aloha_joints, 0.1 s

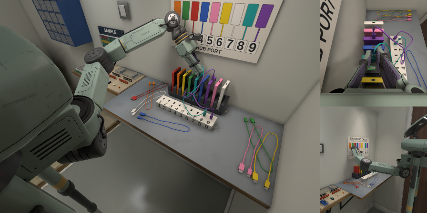R joints -49 99 74 81 -129 -82 -127, 791 -79 192, 1 -65 -76, -100 -1 -1, 11. Torso joints 585. Base. Camera 168 -330 534, 58 47 -66, 60 -80 -4
[-0.851, 1.727, 1.292, 1.408, -2.252, -1.435, -2.223, 0.10, 0.585, 0.000, 0.000, 0.000]

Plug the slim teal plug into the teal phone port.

[-0.854, 1.727, 1.317, 1.416, -2.255, -1.421, -2.216, 0.02, 0.584, 0.000, 0.000, 0.000]
